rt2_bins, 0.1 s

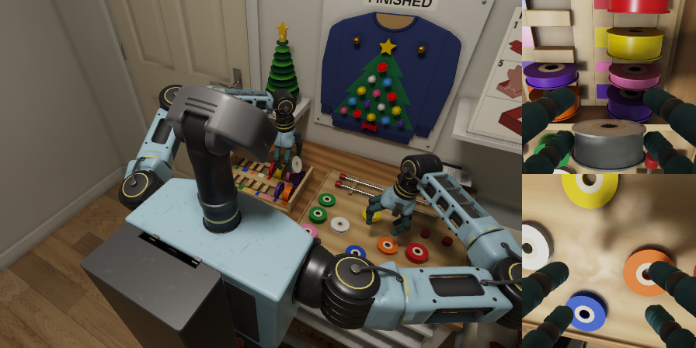R 443 -245 95, 0 18 -98, 9 -98 -18, 55, tips 19 -36 131, 19 36 131, -19 36 131, -19 -36 131. L 529 98 122, 0 -11 -99, 100 3 0, 47, tips 19 32 131, 19 -32 131, -19 -35 131, -19 35 131. Base. Camera -216 -259 802, 63 40 -66, 51 -86 -4

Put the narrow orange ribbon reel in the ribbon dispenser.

0 126 123 122 121 127 130 129 128 128 128 128 128 128 128 128 128 128 128 128 132 146 128 137 128 128 146 128 128 128 128 128 128 128 129 128 128 127 128 128 128 128
